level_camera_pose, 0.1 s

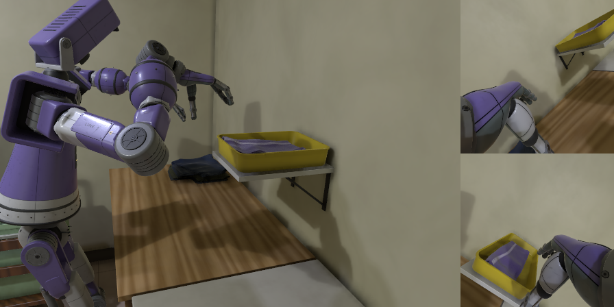R -51 178 1005, 35 93 13, 87 -38 33, 96, tips 15 -10 124, 21 104 125, 4 104 126, -13 105 122. L -256 341 1518, 26 97 2, -96 26 -10, 96, tips 15 12 123, 21 -105 124, 4 -106 125, -13 -106 121. Base. Camera 731, 1 30 95, 100 -4 0
R487544501535593513587462533096t500500500i500500500m500500500r500500500 L436585629526597502404526490096t500500500i500500500m500500500r500500500 B500500500

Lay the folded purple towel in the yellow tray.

Rt501498500i500502500m500502500r500502500 Lm500499500r500499500
